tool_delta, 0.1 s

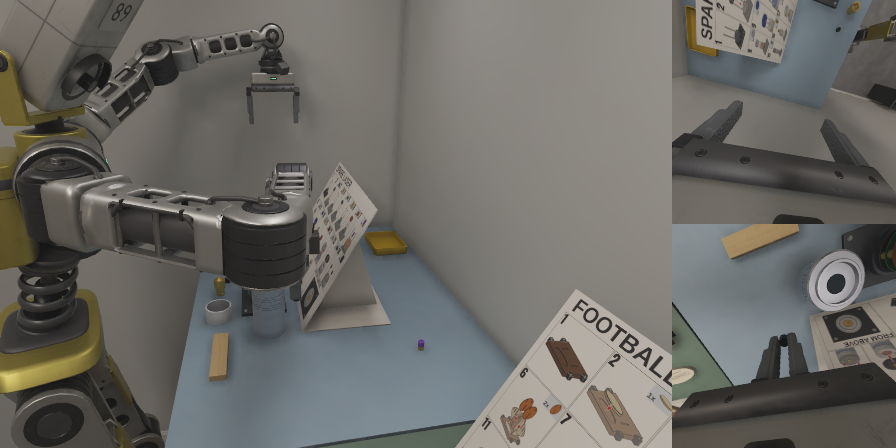R -73 403 715, 0 100 -1, -12 1 99, 12. L -169 156 1222, 0 100 -1, -97 0 -24, 110. Base. Camera 1397, 0 35 93, 100 -1 0

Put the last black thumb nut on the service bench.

R494485547499499509489 L500500500 B500500500
